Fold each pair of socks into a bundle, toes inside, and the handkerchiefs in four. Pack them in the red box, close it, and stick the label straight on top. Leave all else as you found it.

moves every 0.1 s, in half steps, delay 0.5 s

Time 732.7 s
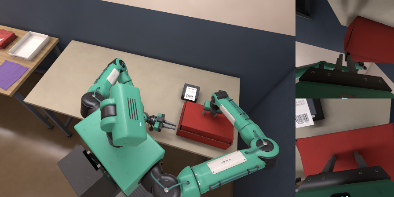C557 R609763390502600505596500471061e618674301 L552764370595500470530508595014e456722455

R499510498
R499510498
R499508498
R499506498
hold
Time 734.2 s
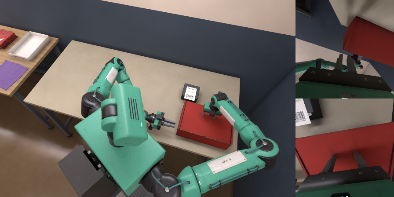C557 R609765389502600505596500471061e618674301 L551764375596501471529519594014e450720457

R505476484 L511504554468496514500
R506476481 L511502552468498514500e488482504
R508478481 L512504553467498512500e495482504
R510482480500500500496 L514504552467496512503
R508484481 L513506550467496512500
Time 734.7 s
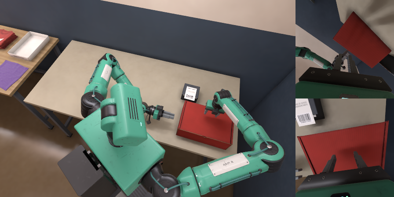C557 R610757387502600505596500471058e619670297 L551764389596503472523549584019e440715459

R507484482 L514504552467498512500
R506484485 L514506549470498513500
R506486485500500500496 L516508548471498512500
R506488485e498492491 L516508548473496510500e520482503
R505488484 L515510546473496510503
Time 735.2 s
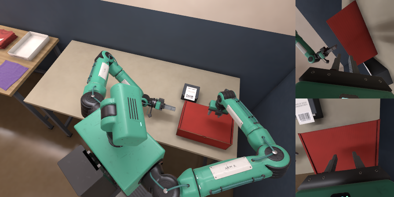C557 R612751383502600505596500471050e620668291 L555765404596506473514575565026e436710460

R506488485 L515512546471498512500
R505490486500500500496 L516514545471498512500
R503492490 L518514547473498510500e523494500
R502494493 L518518547473498510500e522502499
L524526545474498512500e538506497
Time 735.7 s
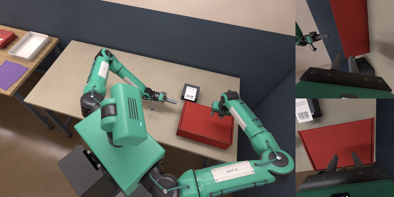C557 R614748379502600505596500471046e620666287 L559767418596509472504591541026e437706461

L527528542476498511500e539512496
L519518526485498506500
hold
hold
hold
